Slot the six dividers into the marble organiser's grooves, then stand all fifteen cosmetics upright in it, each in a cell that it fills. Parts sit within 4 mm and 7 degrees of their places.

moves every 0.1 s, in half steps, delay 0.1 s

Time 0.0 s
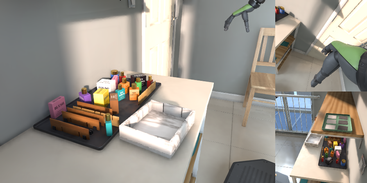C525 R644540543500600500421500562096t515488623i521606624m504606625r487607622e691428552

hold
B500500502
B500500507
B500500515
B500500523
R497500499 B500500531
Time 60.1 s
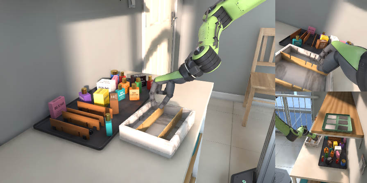C525 R519582403472595487419484557012t515534624i524560626m506560626r490541564e582517459

R472456495502516510500t500499500i500501499m501501499
R455470492502524505500
R440484494501532502500
R434490494500534500500
R433486497497534499500
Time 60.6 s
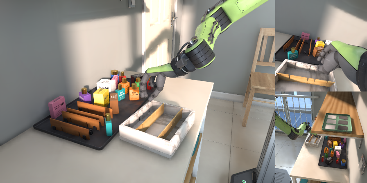C525 R506576402466594495435481573013t515533624i524561625m507561625r490541566e578521448

R435482502497534497500
R436482509498536496500
R443492519498534495500
R452504526498532495500
R469514529496526495500
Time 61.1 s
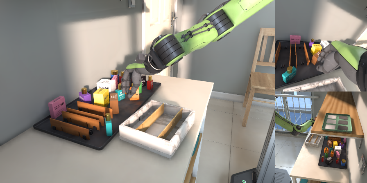C525 R491574405470595502460486590013t515533624i524561625m507561625r490541566e571522430

R481514526497520497500
R492510517499512498500
hold
hold
hold
R500494500
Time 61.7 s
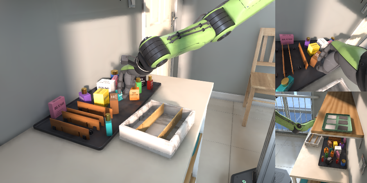C525 R488576408472596503468488594013t515533624i524561625m507561625r490541566e570521426

R500482500e499486503
R500470500e500472500
R500468500e500466500
R501480502e500478500
hold
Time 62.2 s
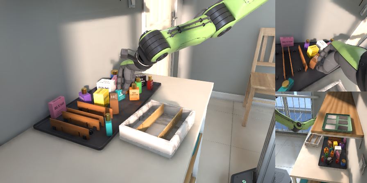C525 R488570408472596503468487594013t515533624i524561625m507561625r490541566e570515426

hold
hold
hold
hold
B503500501
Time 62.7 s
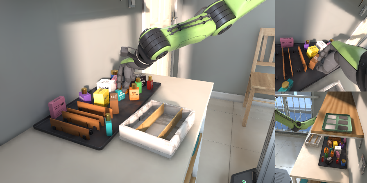C525 R488570409472596503468487594013t515533624i524561625m507561625r490541566e570515426

B511500504
B522500509
B533500514
R499502492 B544501519
B553501522
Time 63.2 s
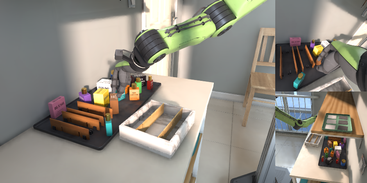C525 R483570390472596502465488593013t515533624i524561625m507561625r490541566e563515410

B559501524
R501500497 B564501524
B567502527
B570502528
B569502528
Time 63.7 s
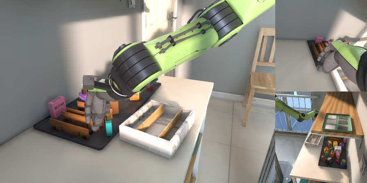C525 R471570341472596500456488589013t515533624i524561625m507561625r490541566e550516369

B567502525
B563502524
R501498502 B557501521
B549501519
B540501516
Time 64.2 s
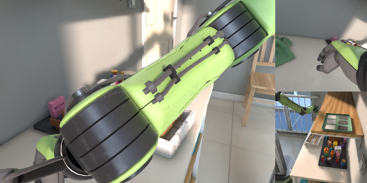C525 R464570294472596498449487585013t515533624i524561625m507561625r490541566e540516329

R502498504 B531501512
B519500506
B508500501
B504500496
B507500488
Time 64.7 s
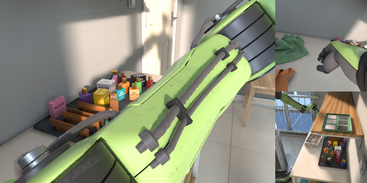C525 R463570282472596497447487584013t515533624i524561625m507561625r490541566e538516318

B514500477
R498502496 B520500467
B526499457
R498502501 B531499448
B535498440
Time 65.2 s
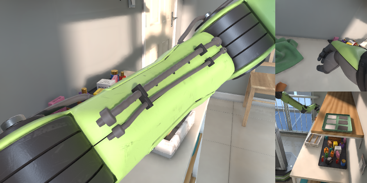C525 R455570296472596501458487590013t515533624i524561625m507561625r490541566e534516321

R498500501 B539498434
B542497429
B546497424
B548497420
B550496418
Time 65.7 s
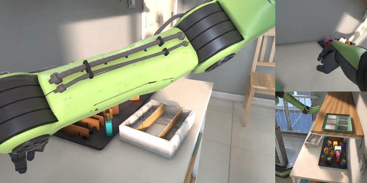C525 R444570326473596508483487598013t515533624i524561625m507561625r490541566e527515331

R501500502 B551496415
B551496416
B550496417
B550496417
B548496421
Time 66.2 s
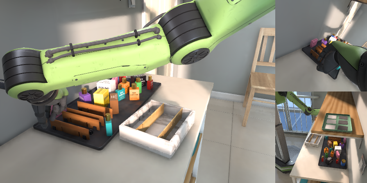C525 R443570364477596516513487598013t515533624i524561625m507561625r490541566e523515343

B545496427
B542497432
B538497440
B533498446
R502500499 B528498453
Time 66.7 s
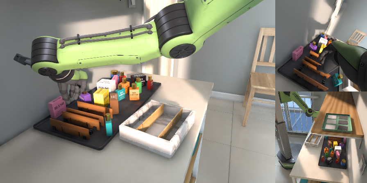C525 R450570394481596521537487592013t515533624i524561625m507561625r490541566e523515354

R502498499 B524498463
R502498499 B519499471
R499498498 B512499482
B506499490
R503498497
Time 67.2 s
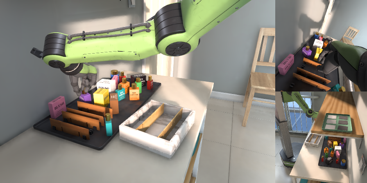C525 R453570404483596522545487588013t515533624i524561625m507561625r490541566e523515357

hold
hold
hold
R498500501
hold
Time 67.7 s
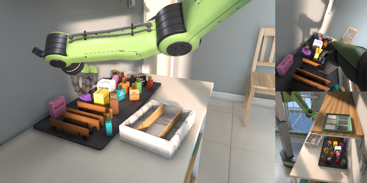C525 R454570404483596522545487588013t515533624i524561625m507561625r490541566e523516357

hold
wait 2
R500502500
R500512500e500512500
R500528500e500528500
R499544498e500542500
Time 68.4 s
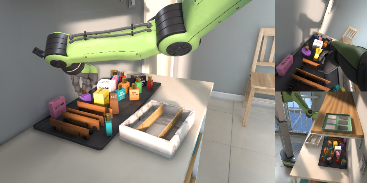C525 R454572404483596522545488588013t515533624i524561625m507561625r490541566e523518357

R499550498e499546498
R499550498e499548498
R500542500e500544500
R500528500e498532501
hold
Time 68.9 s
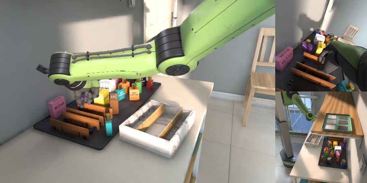C525 R454584404483596522545488588013t515533624i524561625m507561625r490541566e523530357

hold
hold
hold
hold
R496508495498496501500
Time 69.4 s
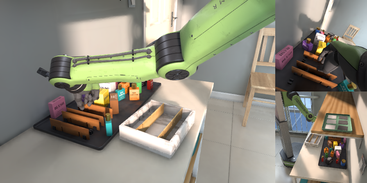C525 R454585404483596522545487588013t515533624i524561625m507561625r490541566e523530357

R491512491497494503500
R494514492
R498512496
R500518500498500501500
R500526500496500502500t500504500i500497500m500497500
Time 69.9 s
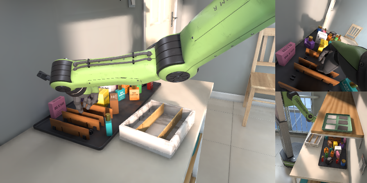C525 R453588403481596520543490590013t515533624i524561625m507561625r490541566e523531356

R500526500496500502500t500505500i500496500m500496500
R500518500t500505500m500496500
R500508500t500505500i500496500m500496500
Rt500504500i500496500m500496500
R500500500500500500500t500504500i500496500m500496500
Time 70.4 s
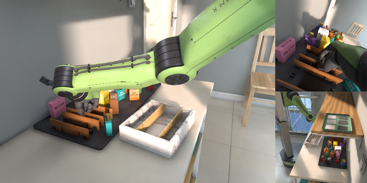C525 R453592403480596518543492590001t515539625i524556625m507555625r490541566e522532355

Rt500499500i500495500m499500500
Rt500503499i499500500m499499500
Rt501508497i499498499m499497498r500500499
Rt501513496i499497498m500495498r500500497
Rt501513496i499495498m500494497
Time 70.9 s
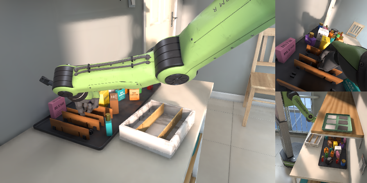C525 R453592403480596518543492590000t515540624i524555625m506554625r490541564e522532355

Rr500500497
Rt501511496r500500497
R499500498
Rr500500497
hold
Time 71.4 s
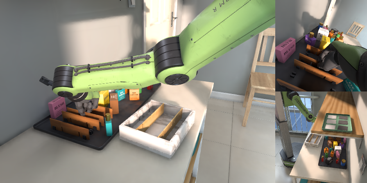C525 R453592403480596518543492590000t515541624i524555625m506555625r490541560e522532355

Rr500501497
hold
hold
R499494498r500501499
R499482498e502484499
R500466500e501466502
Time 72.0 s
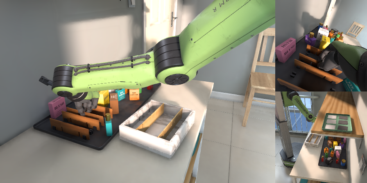C525 R452591402480596518543492590000t515541624i524555625m506555625r490542557e522531355

R502450499e501456502
R502444499e502452504
R502448499e501452502
R500452500e500454500
R500460500e499456498
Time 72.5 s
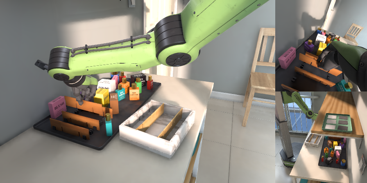C525 R452578402480596519543491590000t515541624i524555625m506554625r490542556e522519355

R500474500e499466498
R502492499e501486497
hold
hold
hold
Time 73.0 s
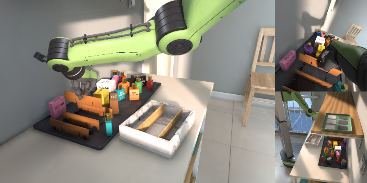C525 R453575402480596518543492590000t515541624i524555625m506554625r490542556e522514355

hold
R500492500
R499486498502500499500
R499478498
R499472498504500498500
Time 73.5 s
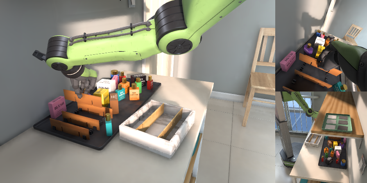C525 R452572402481596519543491590000t515541624i524555625m506554625r490542556e523514356

R499464498504500498500
R499462498505500496500
R499472498
hold
hold
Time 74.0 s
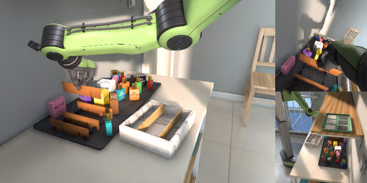C525 R452565402483596522543488589000t515541624i524555625m506554625r490542556e523512357

hold
B495500498
B484500493
B468501484
B454502471
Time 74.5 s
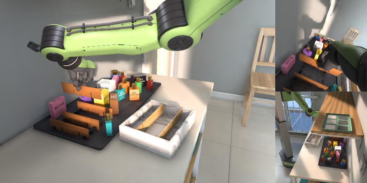C525 R456566403483596522542487590000t515541624i524555625m506554625r490542556e528512359

R513496505 B446503464
B446503467
R500500500 B454503472
B468502479
B485502488
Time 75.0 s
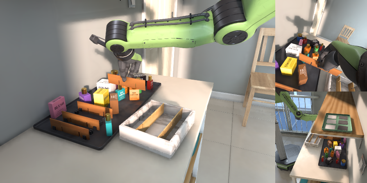C525 R495565421484596523550488586000t515541624i524555625m506554625r490542556e560512370

R491502495500500500500
hold
Rt501510497r500501499
hold
hold
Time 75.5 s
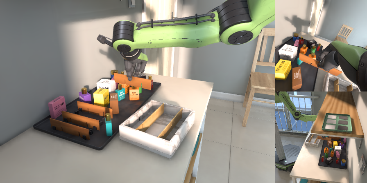C525 R496566422484596523551488585000t515541624i524555625m506554625r490543556e562512371

hold
hold
R512504477502502499500 B500500500
R530506454504504498500
R547510433504504500500
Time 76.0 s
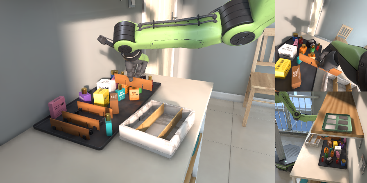C525 R498566417485596525552486584000t515541624i524555625m506554625r490543556e565514371

R554510424504504500500
R556510418503504503500
R556510418502504504500
R555522421497502503500
R550536425493500503500
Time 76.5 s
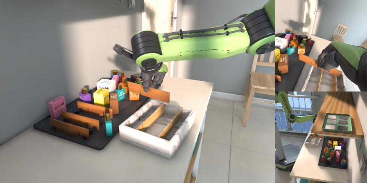C525 R513569397483595528555486582000t515541624i524555625m506554625r490543556e580520371

R539542439490496502500
R526538456491496500500
R511524475493498499500
hold
R499502498
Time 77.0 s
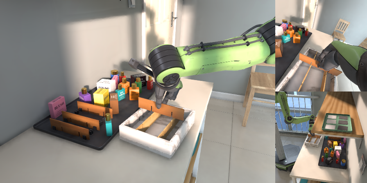C525 R519577387482596521553491584000t515541624i524555625m506554625r490543556e586524367

hold
hold
R499502498499498503500
R499504498501498506500
R502508499
R503510501499500503500
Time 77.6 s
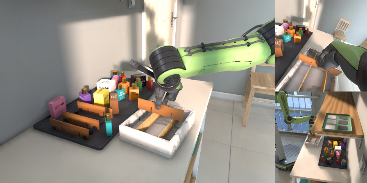C525 R519577387479596521553493585000t515541624i524555625m506554625r490543556e587524368

hold
R499502498
hold
hold
R500502500
hold
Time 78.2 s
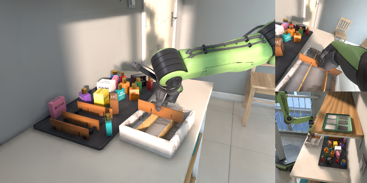C525 R519579387479596521553493585000t515541624i524555625m506554625r490543556e588524367

R500504500
R502506499
R502506499498500501500
R499504498
R499502498
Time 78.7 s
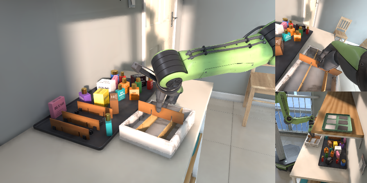C525 R519580387479596520553494585000t515541624i524555625m506554625r490543556e588525367

R500502500
R502502499
R504502498
hold
R503502501
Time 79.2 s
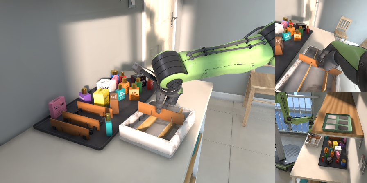C525 R519580387478596520553494585000t515541625i524555625m506554625r490543556e588525367

R500504500
R499504498
R499504498499500498500
R500504500498500496500
R500504500
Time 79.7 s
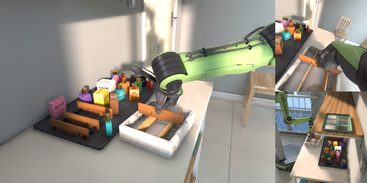C525 R519581387479596519553495585000t515541625i524555625m506554625r490543556e587525366

R500504500499500498500
R500502500499500498500
hold
hold
R502500499500500504500
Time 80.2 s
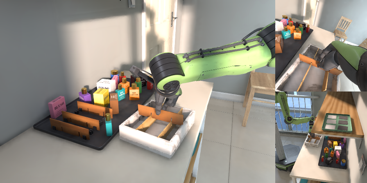C525 R519582387481596519553494585000t515541625i524555625m506554625r490543556e587525366

R504502498502500510500
R504502500501500508500
Rt499510496
hold
hold
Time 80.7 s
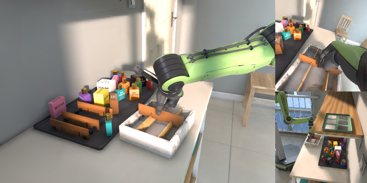C525 R519582387476595519553496585000t515541624i524555625m506554625r490543556e589525367

hold
R499500498
R499502498
R500504500
R500506500e501506502
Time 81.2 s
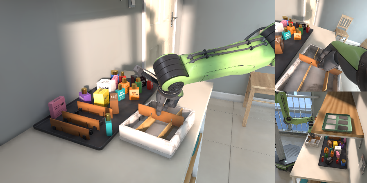C525 R519583387476595519553496585000t515541624i524554625m506554625r490543556e589525367

R500506500e501510502
R499508498e500510500
R499508498e500508500
R499508498e500508500
R500508500e500508500
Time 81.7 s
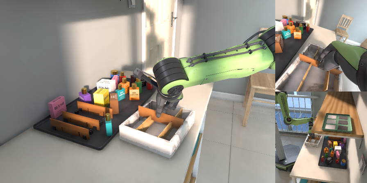C525 R519585387476595519553496585000t515541624i524554625m506554625r490543556e589528367

R500510500e500508500
R500512500e500510500
R499510498e500510500
R499510498e499508498
R499508498e500508500
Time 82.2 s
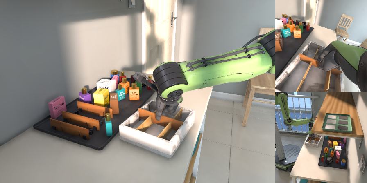C525 R519588387477595519553496585000t515541624i524555625m506554625r490543556e589530367

R500508500e500508500
R500508500e500506500
R500506500e502506499
R501506497
hold
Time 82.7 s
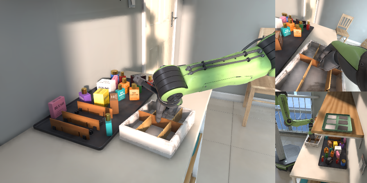C525 R519590387476595519553496585000t515541624i524555625m506554625r490543556e589532367

hold
R500502500
Rt501509497
hold
hold
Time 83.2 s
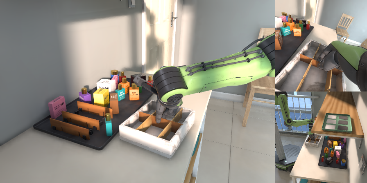C525 R519590387476595519553496585000t515541624i524554625m506554625r490543556e589532367

R499498498t500506499i499497499m499497499
Rt500501500i500499500m500499500
R499496498t500499500i500501500m500501500
Rt500497500i500502500m500502500
R500494500t500496499i500504499m500503499
R500492500t500496500i500504500m500504500
